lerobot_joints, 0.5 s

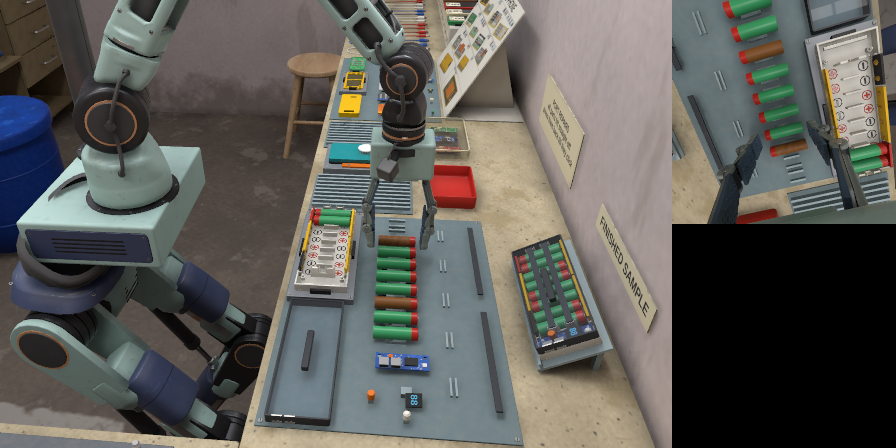R joints -17 27 -22 113 14 42 78, 473 -11 849, 0 -1 -100, -100 1 0, 75. Torso joints 282. Camera 439 -811 1421, -7 82 -57, 100 8 -1
{"j1.pos": -17.4, "j2.pos": 26.8, "j3.pos": -22.3, "j4.pos": 113.2, "j5.pos": 14.0, "j6.pos": 42.4, "j7.pos": 77.6, "grip.pos": 54, "t1.pos": 281.7}

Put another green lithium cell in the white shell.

{"j1.pos": -17.0, "j2.pos": 28.0, "j3.pos": -21.9, "j4.pos": 113.4, "j5.pos": 14.7, "j6.pos": 41.0, "j7.pos": 77.1, "grip.pos": 54, "t1.pos": 281.7}
